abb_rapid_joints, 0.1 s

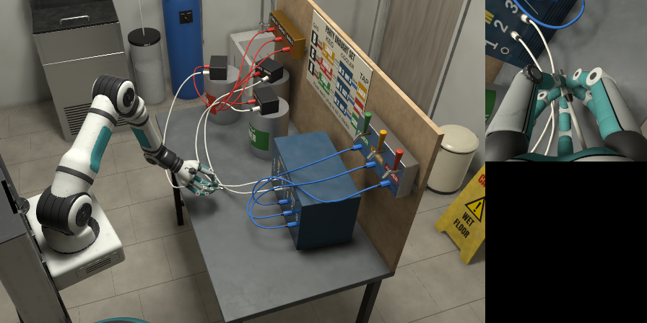R joints -37 54 107 -87 55 -21, 595 147 109, 62 -57 -55, -38 39 -84, 14, tips 0 -16 142, 13 -4 142, 10 10 142, -10 11 142, -13 -4 142. Torso joints 753. Base. Camera -18 -1020 1452, 39 62 -68, 84 -54 0
MoveAbsJ [-37.1,53.7,107.3,-87.4,55.5,-21.0], vmax, fine, tool0;
g_MoveTo 14.0;
Set_thumb [0.0,-15.6,142.2];
Set_index [12.8,-4.1,141.6];
Set_middle [10.2,10.4,142.2];
Set_ring [-10.5,10.6,142.1];
Set_little [-13.1,-4.2,142.2];
Set_torso [752.8];
Set_base [0.0,0.0,0.0];

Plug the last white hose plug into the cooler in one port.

MoveAbsJ [-33.4,55.6,103.8,-100.0,53.0,-21.8], vmax, fine, tool0;
g_MoveTo 0.0;
Set_thumb [0.0,3.6,128.9];
Set_index [-15.6,4.8,117.1];
Set_middle [-12.2,-12.7,116.8];
Set_ring [12.5,-11.4,118.1];
Set_little [16.2,5.6,116.8];
